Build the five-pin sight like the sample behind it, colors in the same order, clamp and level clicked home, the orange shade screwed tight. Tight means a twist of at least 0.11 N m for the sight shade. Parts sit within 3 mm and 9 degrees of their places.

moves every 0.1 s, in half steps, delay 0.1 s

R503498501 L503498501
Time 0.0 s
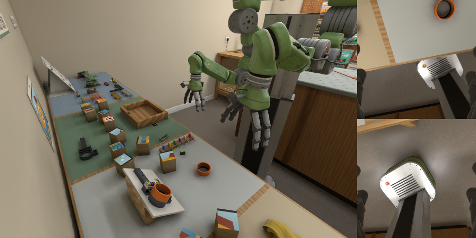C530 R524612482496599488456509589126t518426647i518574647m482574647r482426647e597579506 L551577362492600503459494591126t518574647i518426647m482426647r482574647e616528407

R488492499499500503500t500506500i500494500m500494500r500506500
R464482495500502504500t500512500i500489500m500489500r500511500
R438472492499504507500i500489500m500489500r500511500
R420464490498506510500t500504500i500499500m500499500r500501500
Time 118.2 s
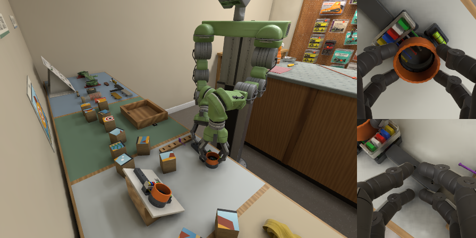C530 R526632418477571433406500533004t518490646i518510647m482510646r482490647e543621529 L537627388500600500594500467043t519530646i518471646m482471646r482530647e583579448

L502498504500612500500
L501498502500614500500e500490500
Re500494500 L501498502500614500500e499502498
L501498502498614501500
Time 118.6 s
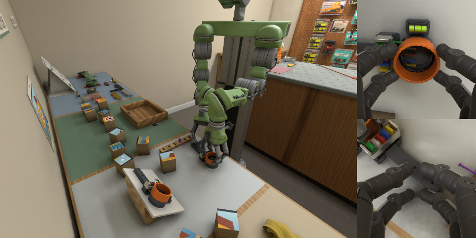C530 R526632418477571433406500533004t518490646i518510647m482510646r482490647e543621529 L537627388500600501531500405043t519530646i518471646m482471646r482530647e583576449

L499498503500612500500e500500500
L500498504500612500500e499504498
L502498504500614500500e499506498
Re500492500 L501498502500614500500e499504498
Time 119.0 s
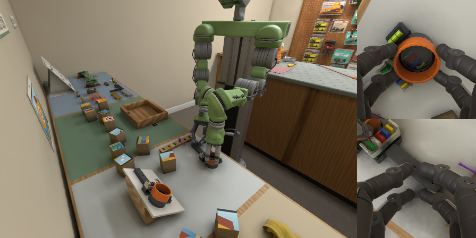C530 R526632418477571433406500533004t518490646i518510647m482510646r482490647e543622529 L537627388500600500462500407043t519530646i518471646m482471646r482530647e583576449

L501498502500614500500
L500498504500614500500e499498498
L502500504500614500500e499504498
L502498504500612500500e499504498
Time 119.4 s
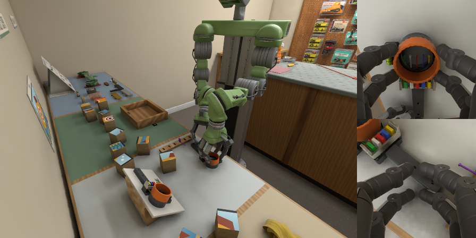C530 R526632418477571433406500533004t518490646i518510647m482510646r482490647e543621529 L537627388500600500406500465043t519530646i518471646m482471646r482530647e583576449

L501498502500612500500
L501500502500614500500e499498498
Re499498498 L501498502500614500500
L502498504500588500500e500496500
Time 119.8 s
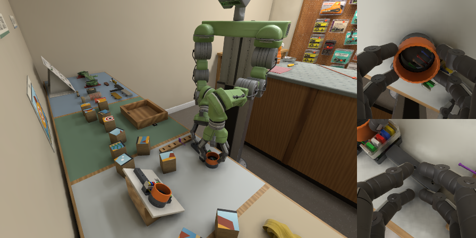C530 R526632418477571433406500533004t518490646i518510647m482510646r482490647e543622529 L537627388500600500410500544043t519530646i518471646m482471646r482530647e583576449

L502498504500546500500
hold
L499498503
hold
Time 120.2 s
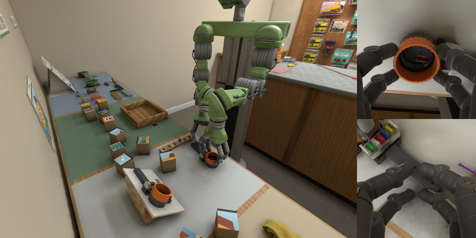C530 R526632418477571433406500533004t518490646i518510647m482510646r482490647e543622529 L537627388500600500435500576043t519530646i518471646m482471646r482530647e584575449

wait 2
Li500504500m500505499r500494499
Lt500499500i500501500m500502500r500498500
Lt500501500i500499500m500499500r500501500
Lt500502500i500499500m500499500
Lt500502500i500498500m500498500r500502500
Lt500503500i500498500m500498500r500503500
Lt500505500i500494500m500494500r500506500
Li500495500m500495500r500505500
